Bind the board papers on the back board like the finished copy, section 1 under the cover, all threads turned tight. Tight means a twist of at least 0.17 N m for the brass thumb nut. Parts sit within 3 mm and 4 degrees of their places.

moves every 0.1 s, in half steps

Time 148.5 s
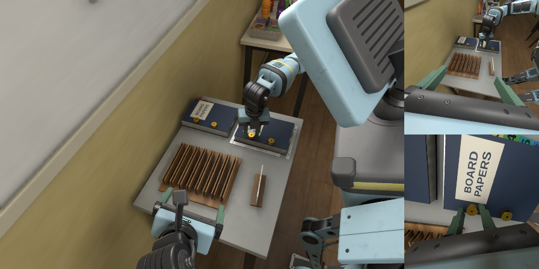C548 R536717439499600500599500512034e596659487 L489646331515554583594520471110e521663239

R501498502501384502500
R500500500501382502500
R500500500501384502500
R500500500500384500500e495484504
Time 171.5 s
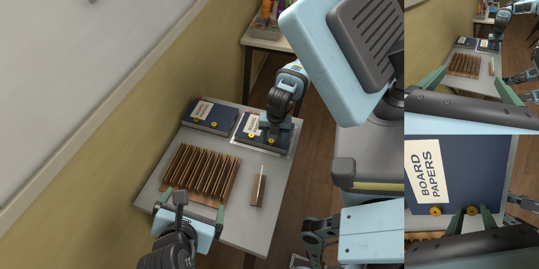C548 R554717431499600501598501480038e605661489 L489646331515554583594520471110e521663239

R502498499500500500522
R502482499
R498464501
R494446511501500504500
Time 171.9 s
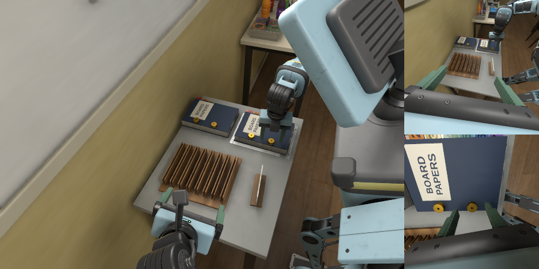C548 R554712431499600500598501480060e605660490 L489646331514554583594520471110e521663239

R488436523502500509500
R475434548504500517500
R461438568507500526500
R458444574509500529500
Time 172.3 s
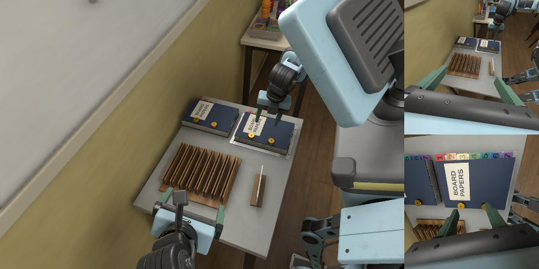C548 R548698443484599504597516480060e611652493 L489646331515554583594520471110e521663239

R461450568509500529500
R468460554507500523500
R479474537505500515500
R489488518
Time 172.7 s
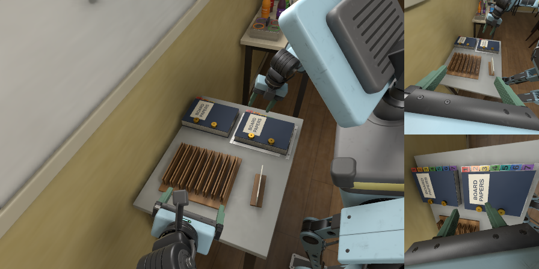C548 R542690453470595509593531481060e619646494 L489646331515554583594520471110e521663239

R495496507
hold
hold
hold
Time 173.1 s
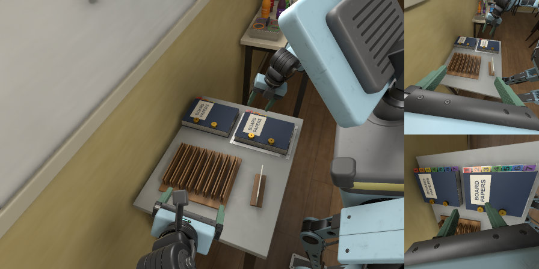C548 R542690453470595509593531481060e620646494 L489646331515554583594520471110e521663239

hold
hold
hold
hold
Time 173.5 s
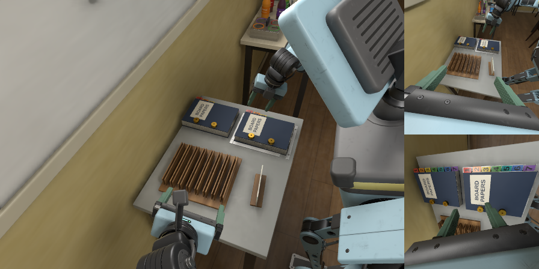C548 R542690453470595509593531481060e620646494 L489646331514554583594520471110e521663239

done
